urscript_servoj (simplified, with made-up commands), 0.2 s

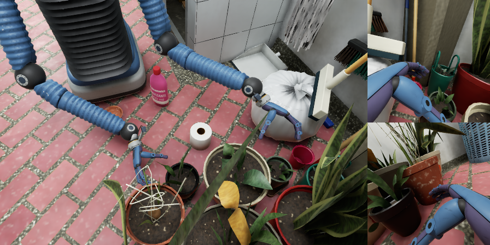R joints 54 8 -69 62 115 43 2, 812 143 78, 62 69 -37, 77 -64 8, 116, tips 15 -33 135, 23 117 139, 6 117 139, -11 118 134. L joints 45 7 34 78 20 -28 39, 894 641 248, 82 -25 -52, -35 -93 -10, 116, tips 15 31 137, 23 -114 140, 6 -115 140, -10 -116 135. Torso joints 25. Camera 1246 126 1080, -54 17 -83, 30 95 0
right: servoj([0.9376, 0.1388, -1.2052, 1.0806, 2.0009, 0.7504, 0.0325])
right: rq_move(0)
right: set_thumb([0.015, -0.033, 0.135])
right: set_index([0.023, 0.117, 0.139])
right: set_middle([0.006, 0.117, 0.139])
right: set_ring([-0.011, 0.118, 0.134])
left: servoj([0.7847, 0.1232, 0.5901, 1.3530, 0.3547, -0.4894, 0.6868])
left: rq_move(0)
left: set_thumb([0.015, 0.031, 0.137])
left: set_index([0.023, -0.114, 0.140])
left: set_middle([0.006, -0.115, 0.140])
left: set_ring([-0.010, -0.116, 0.135])
set_torso([0.025])

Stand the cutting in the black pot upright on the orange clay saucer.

right: servoj([0.9373, 0.1333, -1.2018, 1.0757, 2.0049, 0.7531, 0.0248])
right: set_index([0.023, 0.117, 0.138])
left: servoj([0.7817, 0.1243, 0.5887, 1.3579, 0.3612, -0.4906, 0.6873])
left: set_thumb([0.015, 0.030, 0.136])
